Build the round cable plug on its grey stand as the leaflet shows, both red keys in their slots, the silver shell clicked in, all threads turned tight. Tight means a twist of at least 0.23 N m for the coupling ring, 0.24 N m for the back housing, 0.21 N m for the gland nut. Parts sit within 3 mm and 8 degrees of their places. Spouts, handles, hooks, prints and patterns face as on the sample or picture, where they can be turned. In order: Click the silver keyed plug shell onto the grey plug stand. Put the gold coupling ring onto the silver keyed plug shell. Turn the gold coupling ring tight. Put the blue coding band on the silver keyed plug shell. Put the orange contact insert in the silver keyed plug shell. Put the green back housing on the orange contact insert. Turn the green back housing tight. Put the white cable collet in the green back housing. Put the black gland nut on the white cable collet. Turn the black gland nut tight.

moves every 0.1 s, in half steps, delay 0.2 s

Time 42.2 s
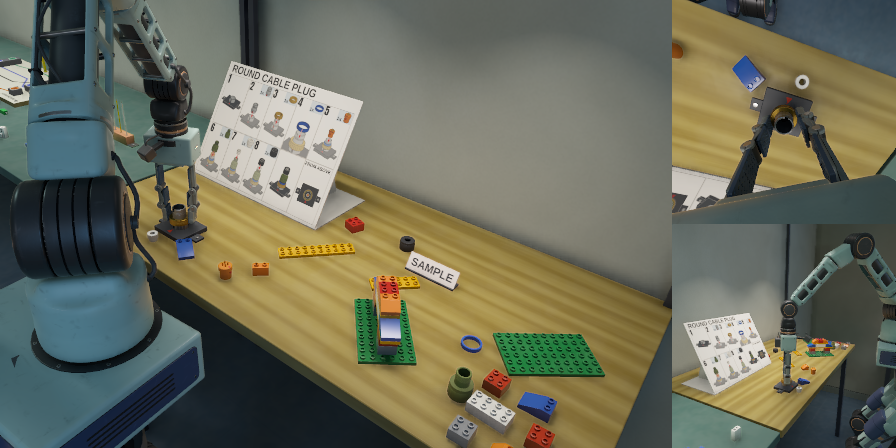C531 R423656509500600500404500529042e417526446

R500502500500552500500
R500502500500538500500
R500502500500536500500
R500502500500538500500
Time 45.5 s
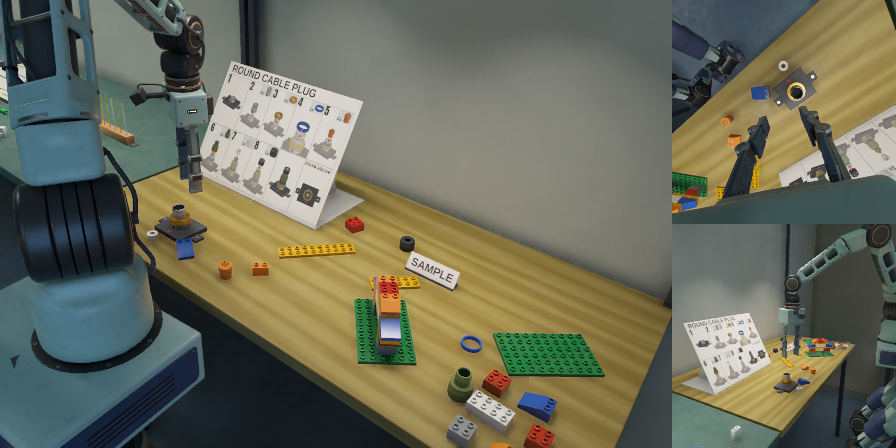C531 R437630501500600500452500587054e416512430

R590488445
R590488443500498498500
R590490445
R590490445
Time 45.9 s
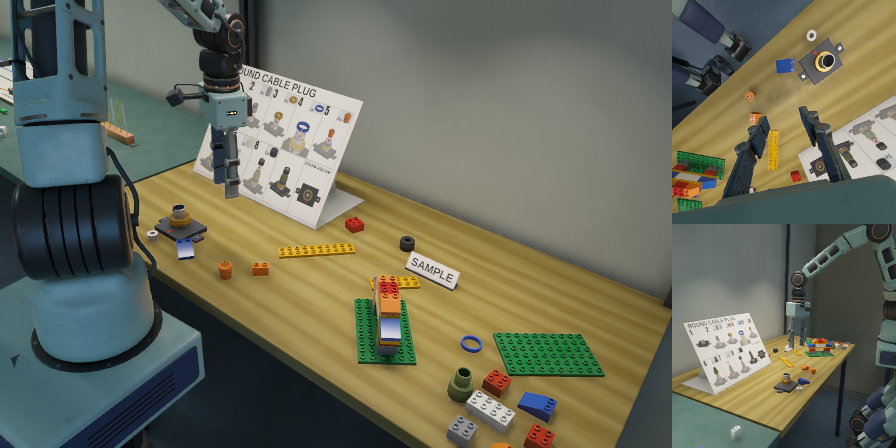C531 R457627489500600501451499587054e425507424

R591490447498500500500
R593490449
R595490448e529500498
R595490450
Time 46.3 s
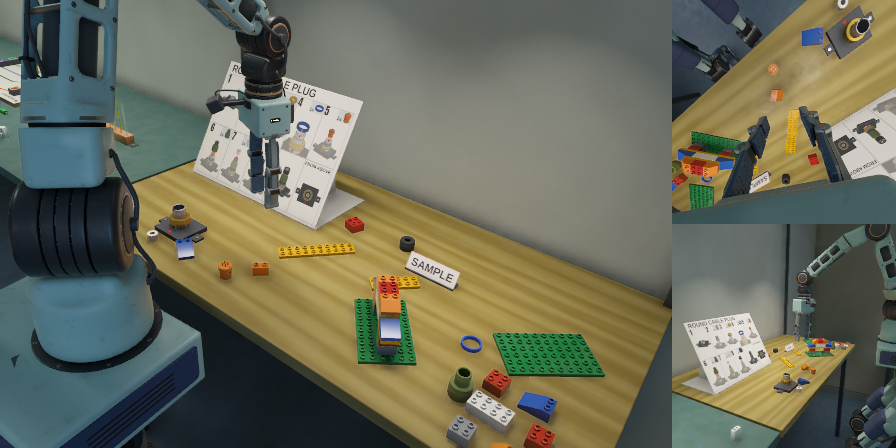C531 R477624478500600500451500587054e433505420

R595490454
R597492454500498500500
R599492454
R596494456
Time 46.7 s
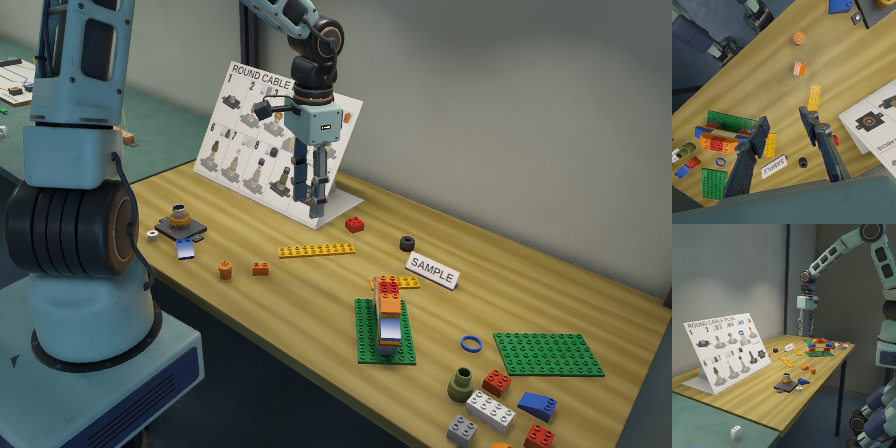C531 R498622468499600500450499587054e441506421

R597496454
R595502452
R595506450
R595510448500500498500
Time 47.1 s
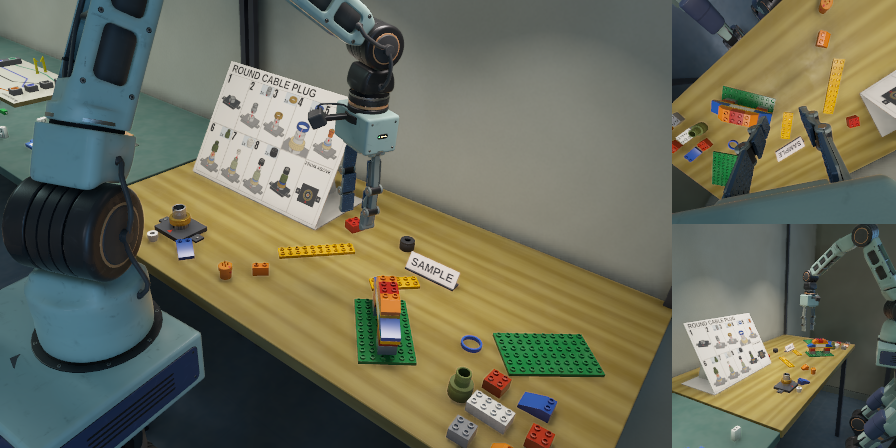C531 R519622458499600500450499586054e452509423

R592516445
R590520443500498498500e559530510
R590524443
R586528445
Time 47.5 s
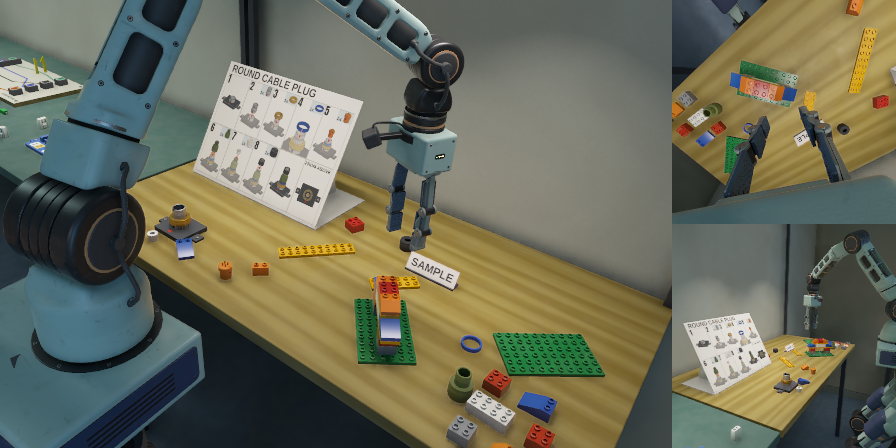C531 R540625446499600500449499586054e465515425

R582538446
R579548448
R566566456
R548576468
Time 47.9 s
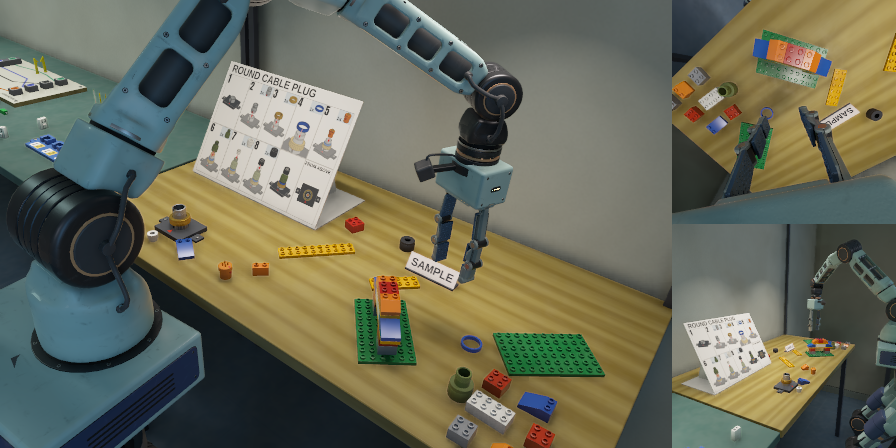C531 R558633435499600500449500586054e481524425

R529576482
R515568492
R504552499
R500536500500498498500e507518509
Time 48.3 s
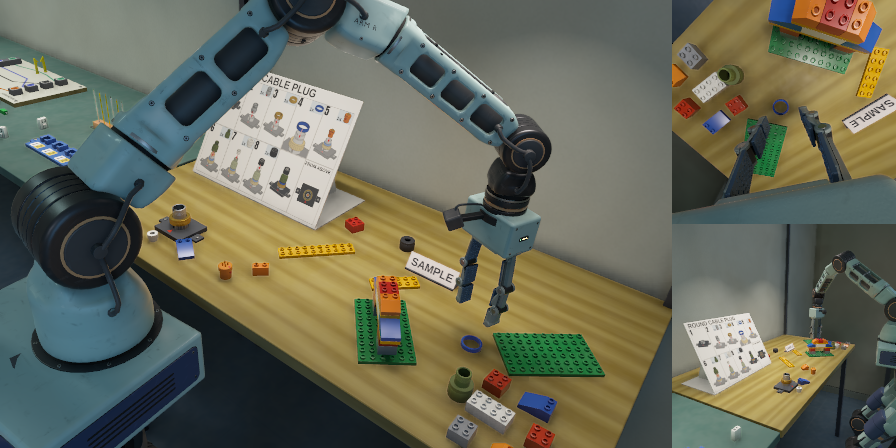C531 R566649430499600500449500586054e491534425

R500518500
hold
hold
hold
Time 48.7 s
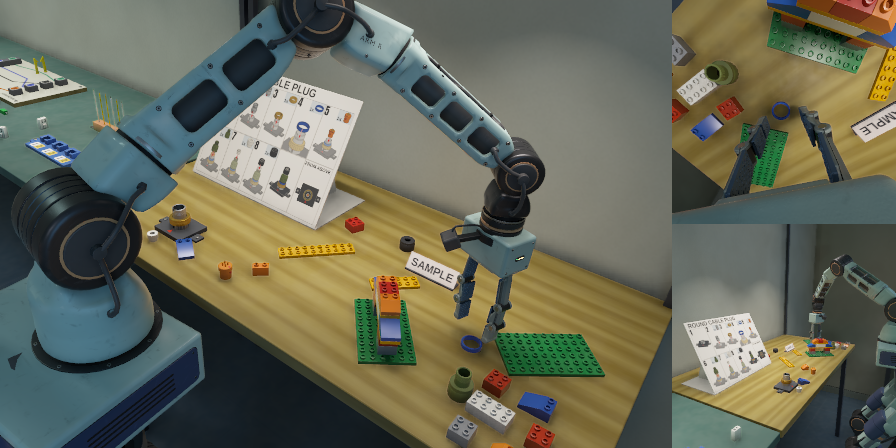C531 R566654430500600500448500585054e493537426

R499512496
R497524492
R499532492
R500530498
R500526500
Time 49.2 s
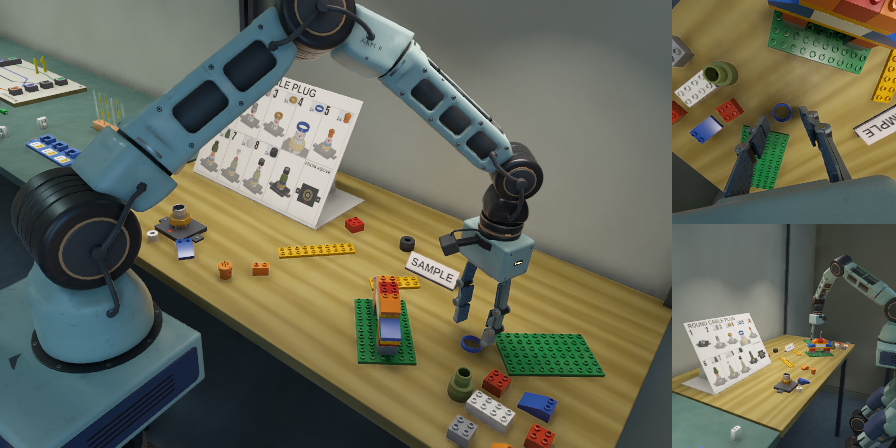C531 R566657429500600500448500585054e494538426

R500518500
R500510500
hold
hold
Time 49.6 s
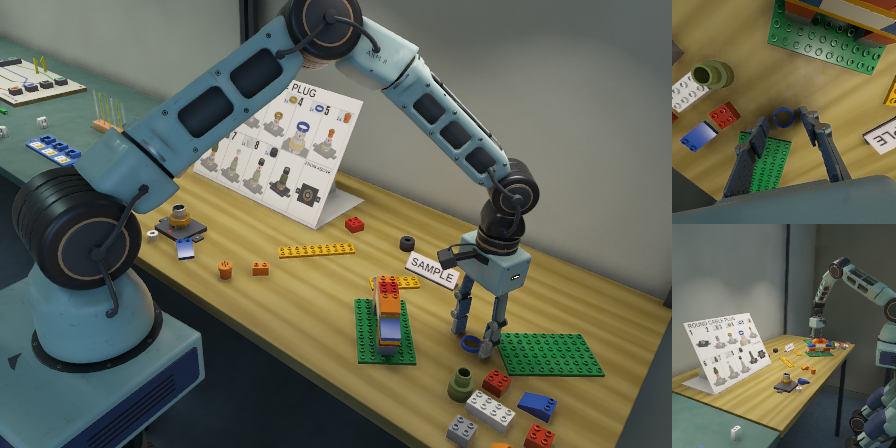C531 R566662428500600500448500585054e495540426

hold
R500498500500500500476
hold
R500500500
hold
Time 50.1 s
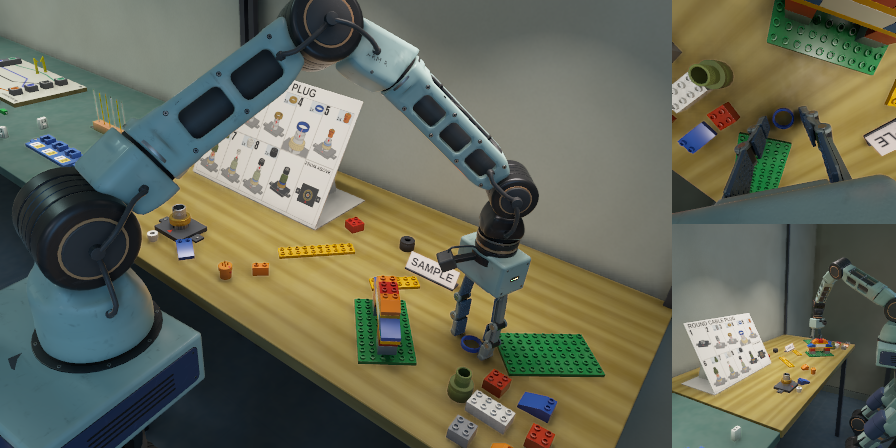C531 R566662428500600500448500585050e495540426

hold
hold
hold
hold
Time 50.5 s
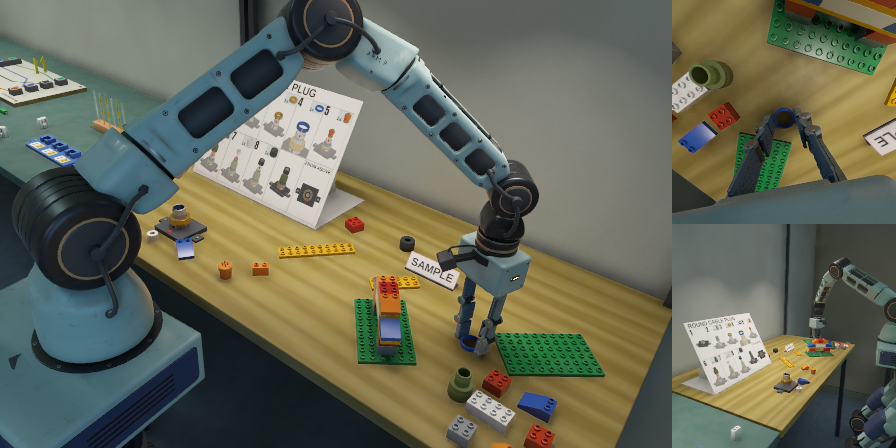C531 R566662429500600500448500585035e495540426

R500486500
R500466500
R498440502
R494420503
R483408510
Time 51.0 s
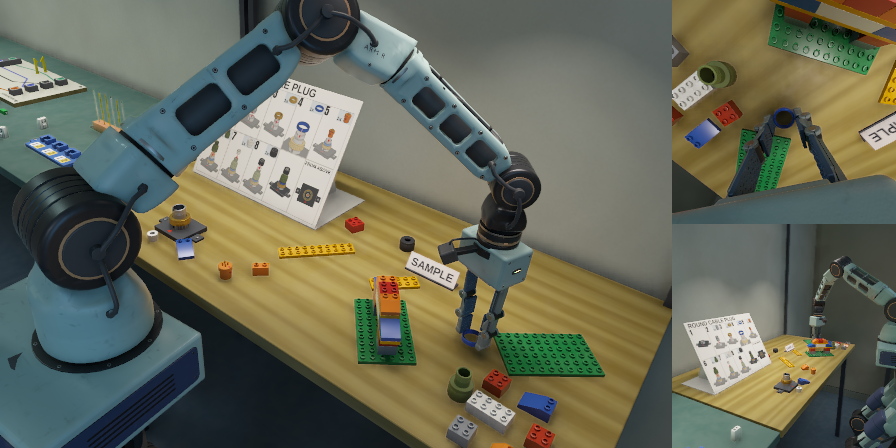C531 R566655429500600500448500585035e493536425

R471406520500498500500e447448501
R453418534500496500500
R436432546498494502500
R425452553498492502500
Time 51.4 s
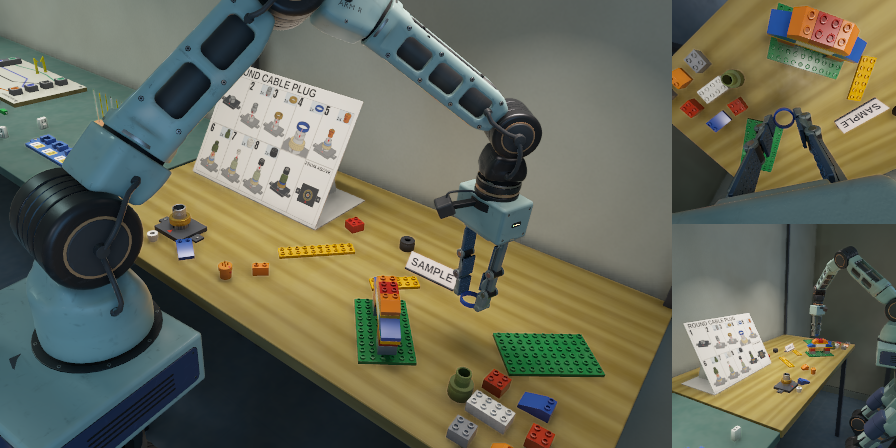C531 R559636433501600501447500585035e482525425

R420468558500492502500
R413478561500494502500
R413482561500494502500
R415482562500494502500
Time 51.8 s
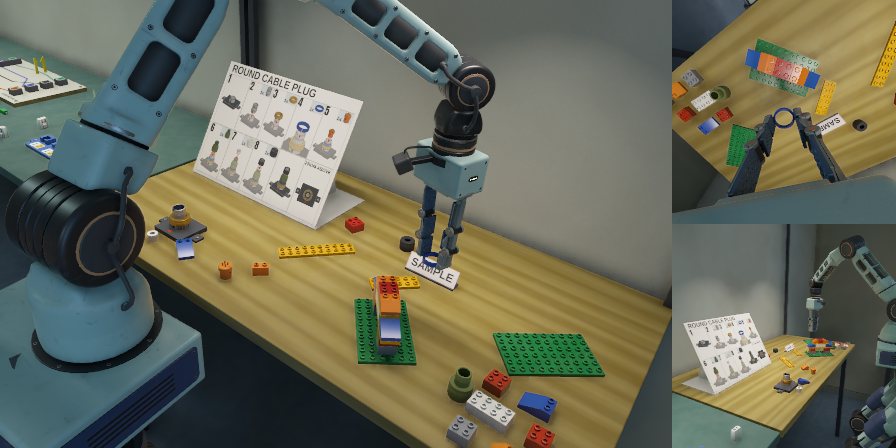C531 R541627445501600500442500582035e467515425

R415482562500494502500e441478501
R414482559500492500500e443480501
R411484561500492500500
R412486559500494502500
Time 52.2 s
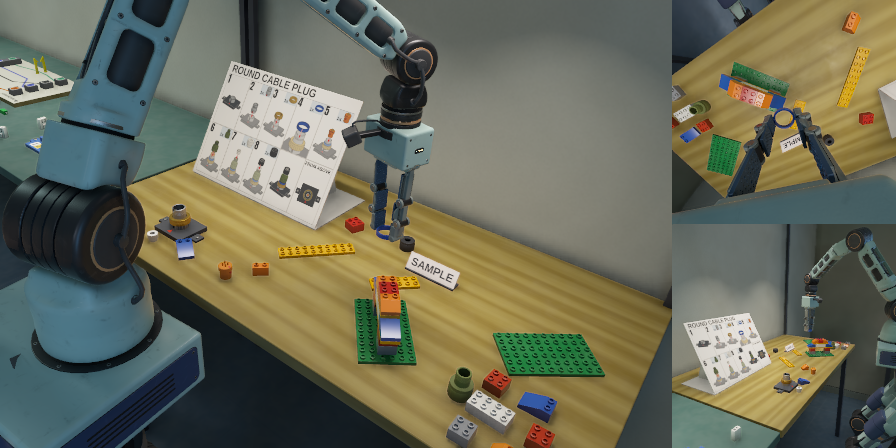C531 R523623458501600500438501579035e454510424

R412490559500494502500
R412490557500492502500
R410492557500492500500
R408494557500494500500
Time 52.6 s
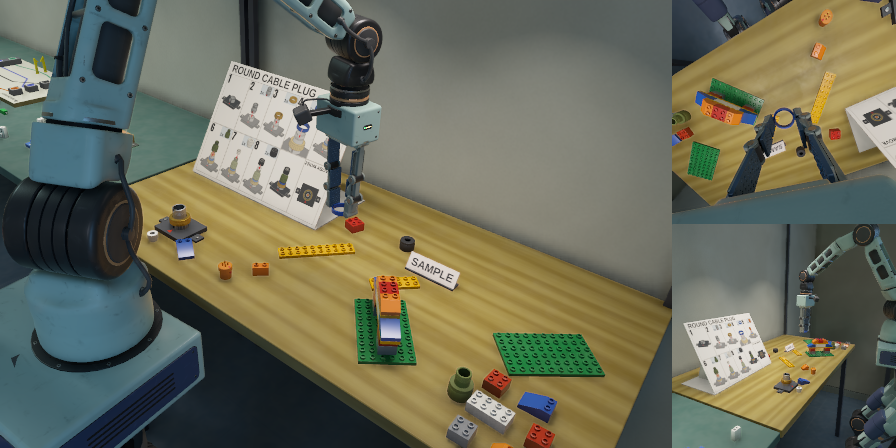C531 R501621472501600500434501575035e444507423

R406496554500494502500
R409498553502494502500
R409500553502492502500e463502505
R409504553500492500500
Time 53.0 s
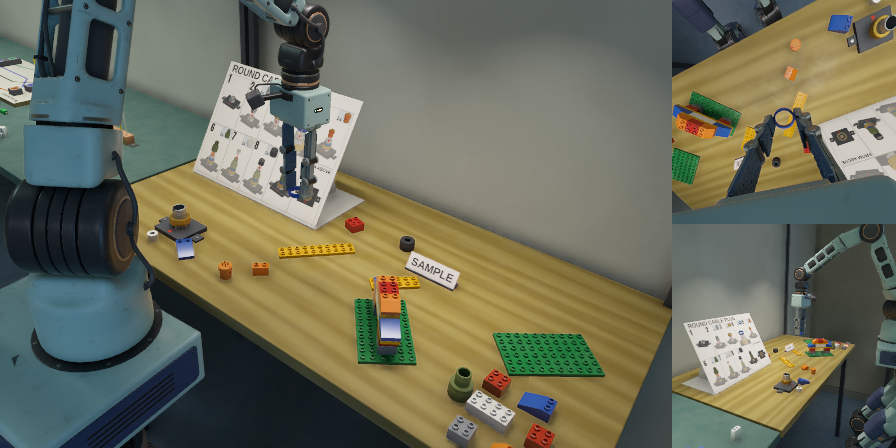C531 R483620482501600500431500572035e436506422

R407508552500494500500
R405512550500494502500
R405516546500494502500
R405522546502492500500
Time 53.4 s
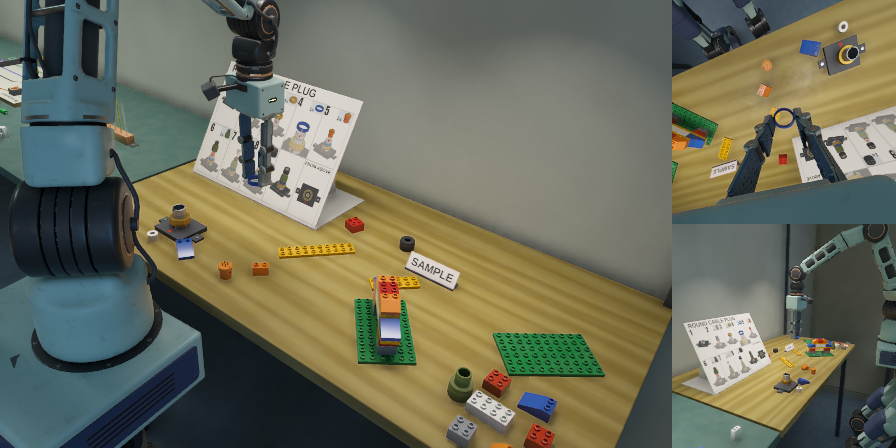C531 R462621493501600500427501569035e428508425

R406528544502492500500
R410532541500494500500
R410538539500494502500
R415546537502494500500e461530533
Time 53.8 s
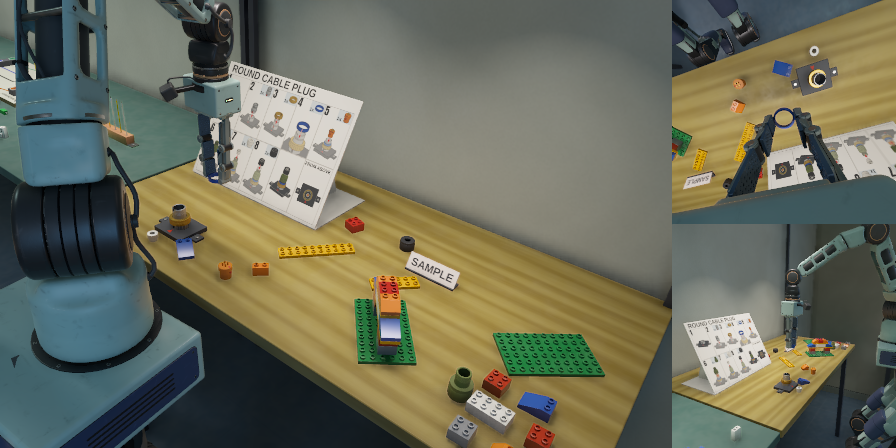C531 R441627502501600500424501565035e421512430

R423554534502492500500e461534533
R447558523502492500500e474534533
R468556514502494502500
R485548508502496502500
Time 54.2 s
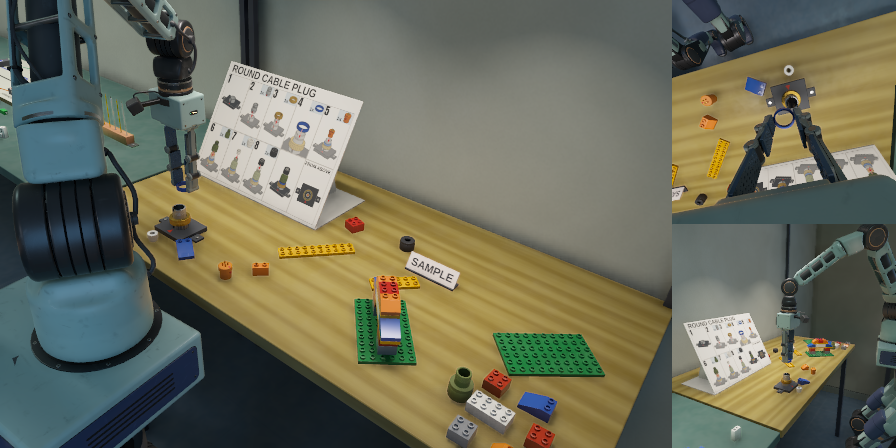C531 R425639509501600500420501560035e413519438

R496534503
R500518500500498500500
hold
hold
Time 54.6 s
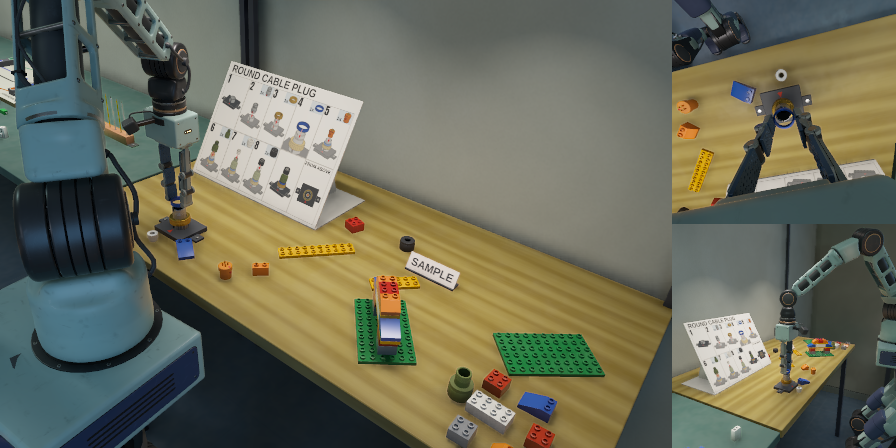C531 R423646510500600500419500559035e412522441

hold
R500502498500506500500
R499508496500516500500
R499510496500522502500
R498510498500526500500
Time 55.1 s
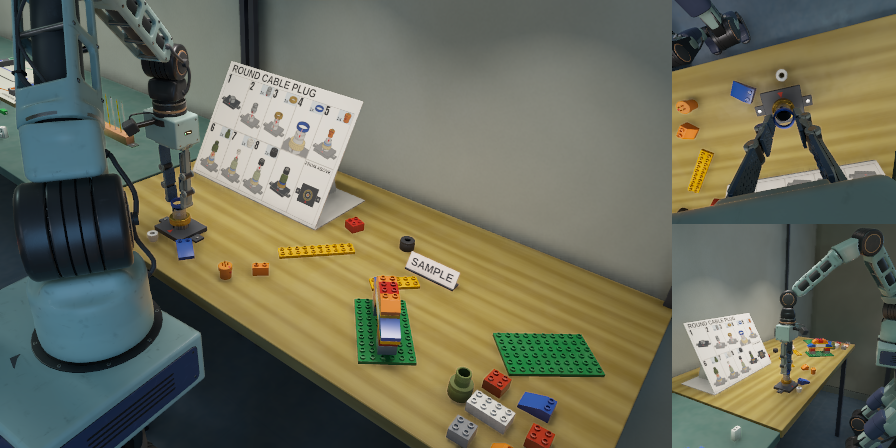C531 R423647510500600500421500561035e412523441

R500510500500526500500
R500512500500526500500
R500510500500526500500
R498510500500526500500
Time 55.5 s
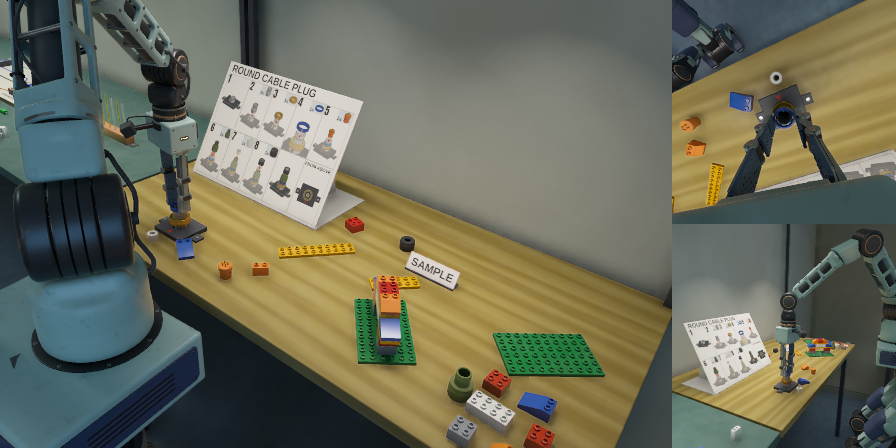C531 R423649509500600500434500575035e410524442

R498512500500526500500
R502512500500526500500
R500510500500528500500
R500510500500528500500
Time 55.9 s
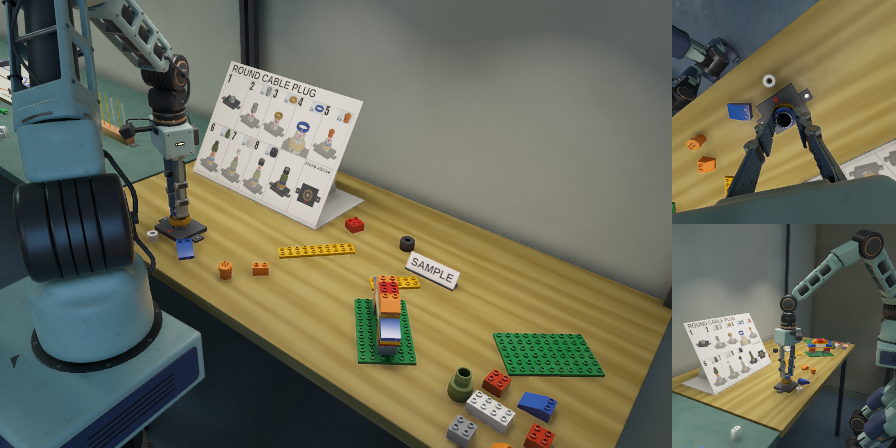C531 R423651509500600500450500587035e408526443

R500508500500522500500
hold
R500504500
hold
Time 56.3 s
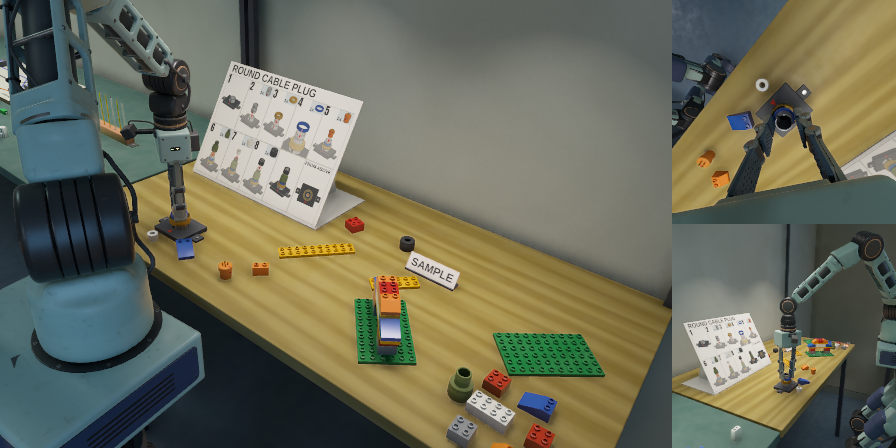C531 R423653509500600501466499594035e407527444

hold
R500500500500500500500
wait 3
R500500500500500500512
hold
hold
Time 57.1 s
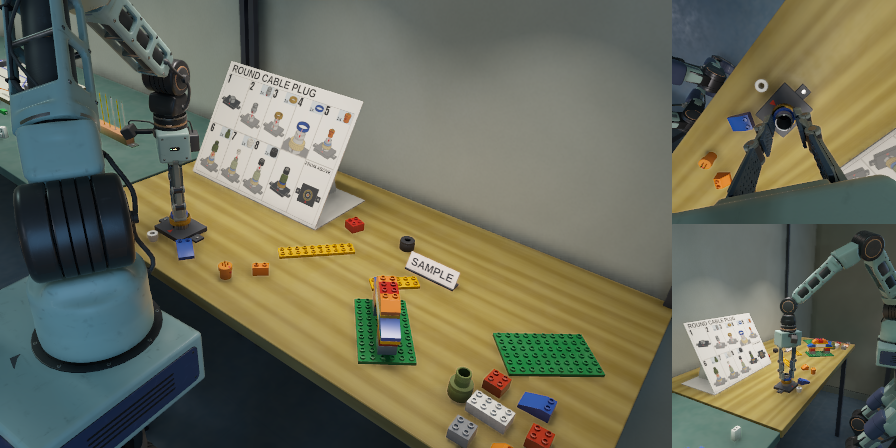C531 R423653509500600501466499594035e407527444

hold
hold
hold
R500484500498496500500
R502466498498492500500
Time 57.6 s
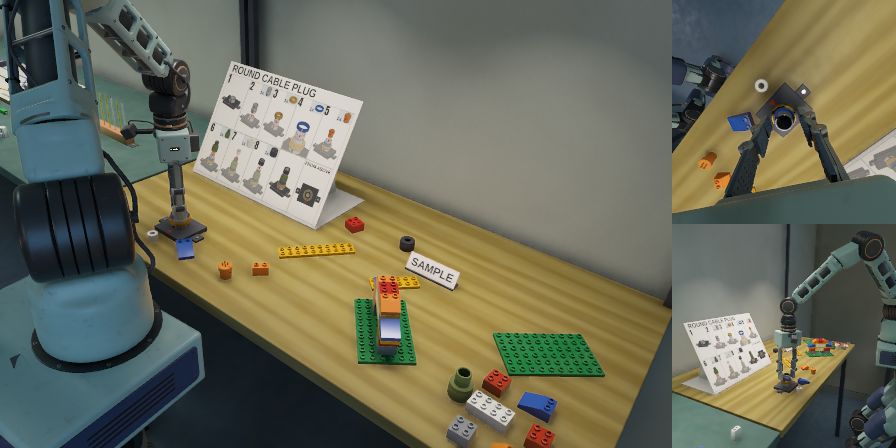C531 R423653509500600501466499594047e407527444

R507440493500488500500
R514422482500484500500
R532426456500482500500
R551442432500482500500
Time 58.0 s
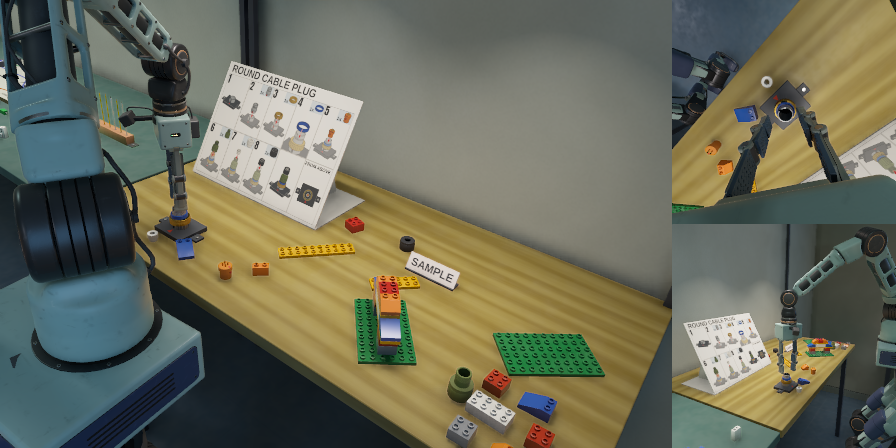C531 R424641507500600500458500591047e409520438

R563466415500482500500
R566486410498484500500
R566500410498484500500
R568510412498482500500
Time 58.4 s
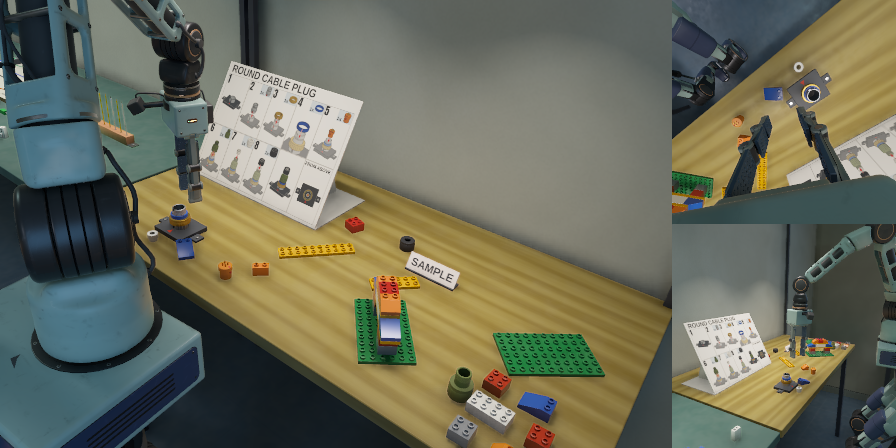C531 R437633491500600501447499585047e418508424

R563528415498482500500
R554546426498484500500e521496495
R537560450498484498500e513510522
R519564474500484498500e511518540
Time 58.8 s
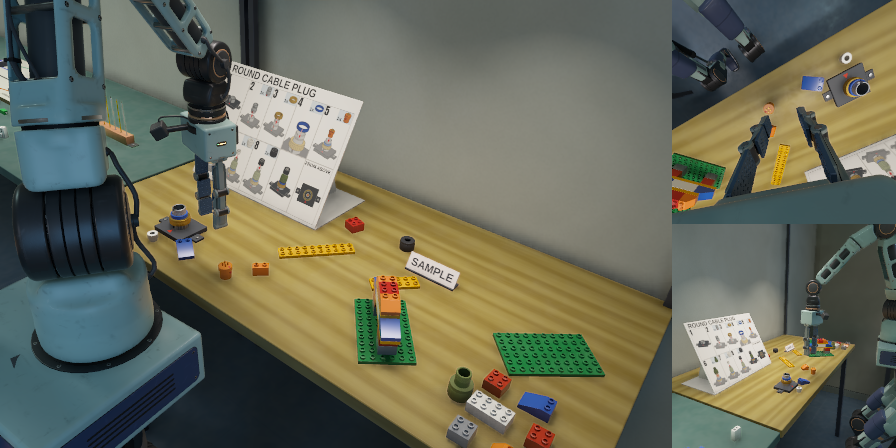C531 R451638473499600500436499577047e426504418

R507556491500486500500
R502540496500490500500
R500520500
hold
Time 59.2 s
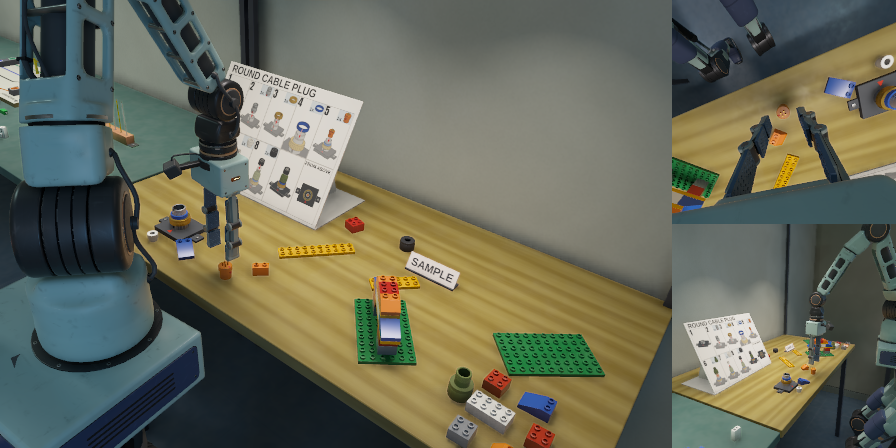C531 R454650469500600500429500570047e428508426

hold
hold
R502508500500500500497
R504518501
R504526502
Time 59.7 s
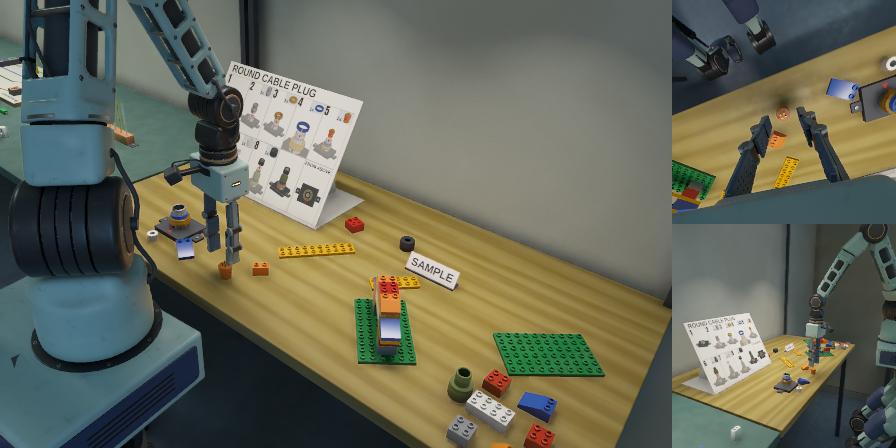C531 R454651469500600500428500570045e428509427

R502526502
R500520500
R500514500
hold
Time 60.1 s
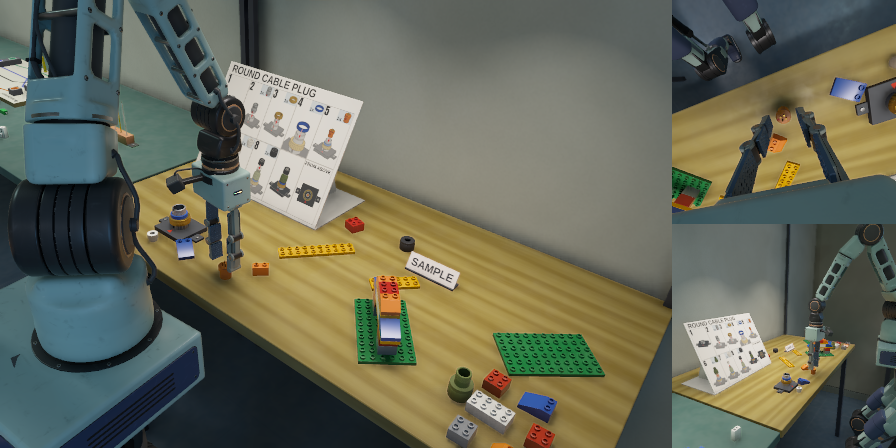C531 R454657470500600500428500570044e430511431

hold
hold
R500500500500500500476
hold
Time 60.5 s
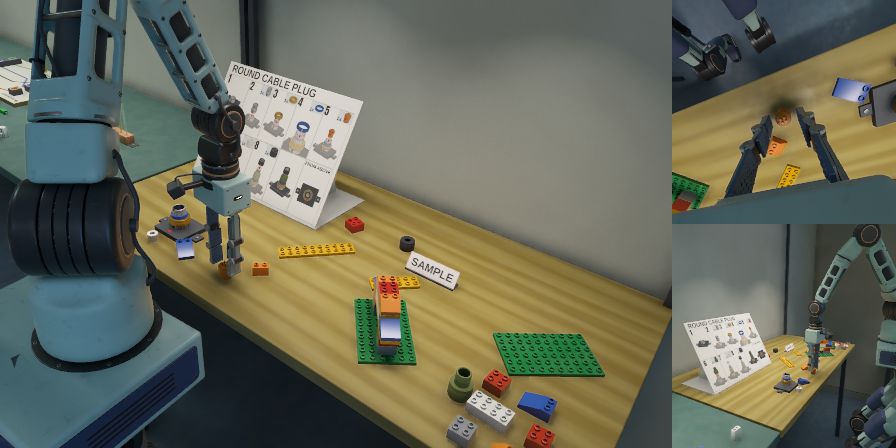C531 R454657470500600500428500570044e430512432

hold
hold
hold
hold
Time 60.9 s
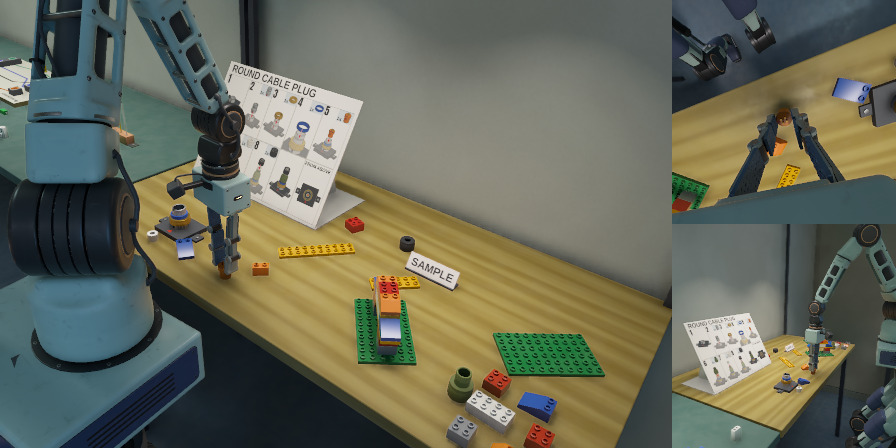C531 R454657470500600500428500570026e430512432

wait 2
R500484500
R500466500
R500444500
R498428504498502500500
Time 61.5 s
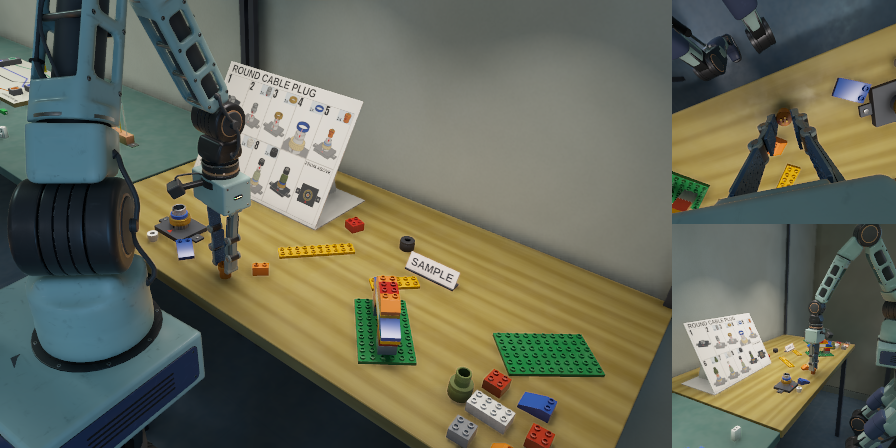C531 R454655470500600500428500570026e429510429

R488414517498514500500
R476412529498528500500
R463426550498548500500
R451448566498566500500
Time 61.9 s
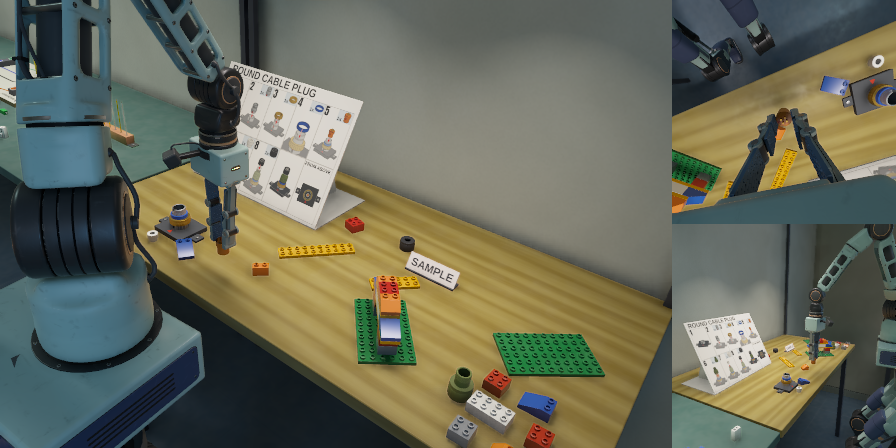C531 R452639472500600500434500575026e426504417

R442472577498574500500e448522530
R437488581500574500500
R437498583500574498500
R439506581500574500500
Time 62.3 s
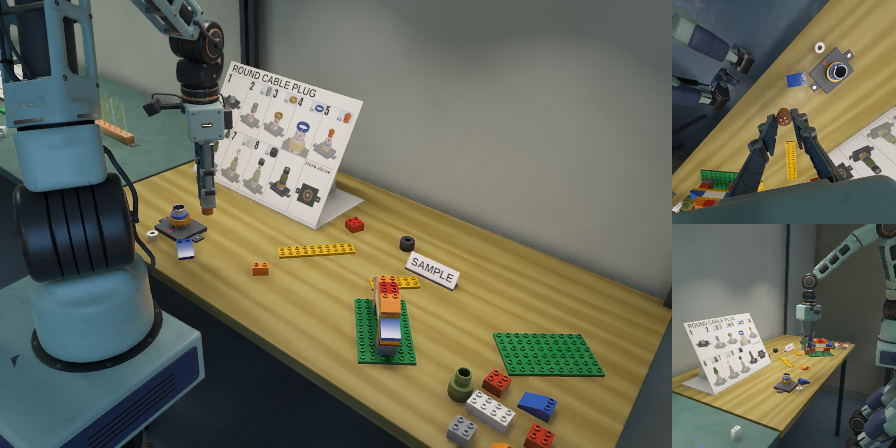C531 R441629486500600499476501597026e416508422

R439516579502574500500
R444528571502574500500
R459540553502574500500
R476548533502570500500
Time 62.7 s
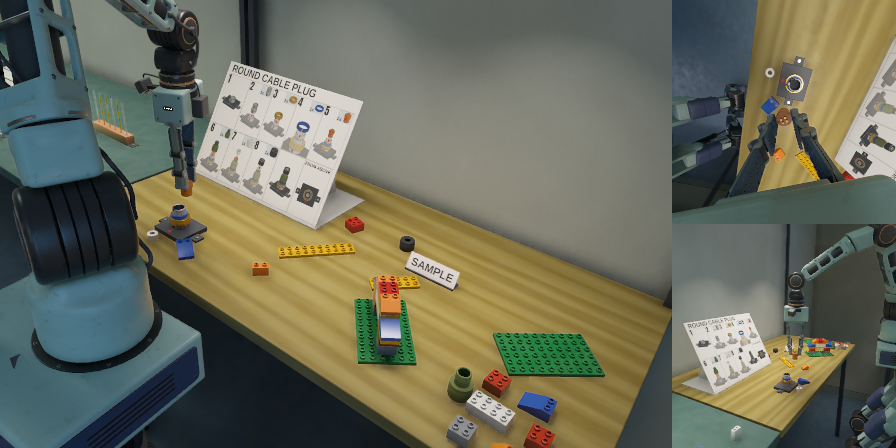C531 R428631503500600499531501595026e404518433

R490542515502558500500
R497532506500540500500
R500516500500520500500
hold
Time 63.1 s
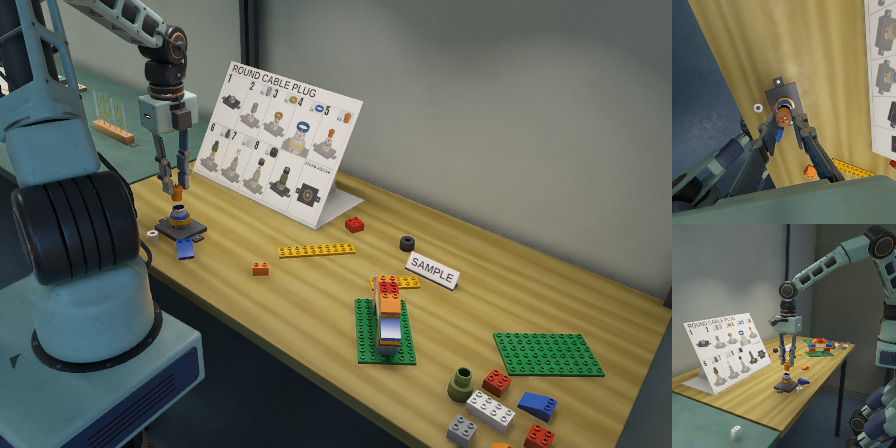C531 R422640510500600500571500570026e398526439

R500500500
R500500500
R500500500500502500500
R502504498500508500500
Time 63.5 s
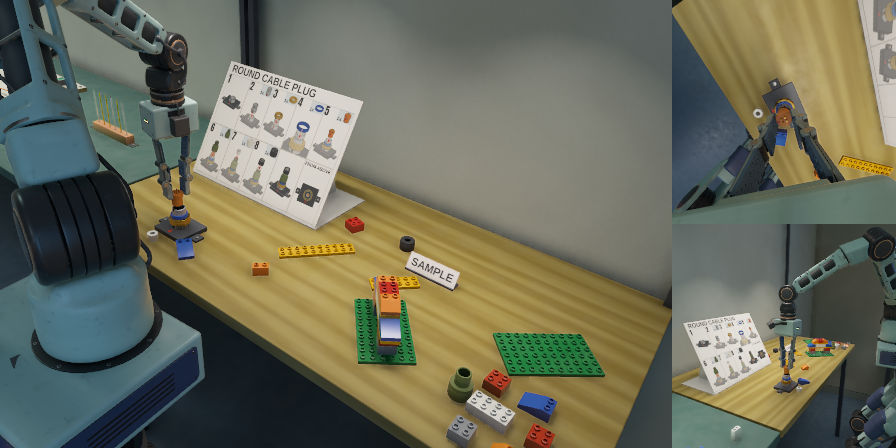C531 R423641510500600500575500566026e398527439

R502508500500514500500e490508503
R502510500500510500500
R500510500
R502512498
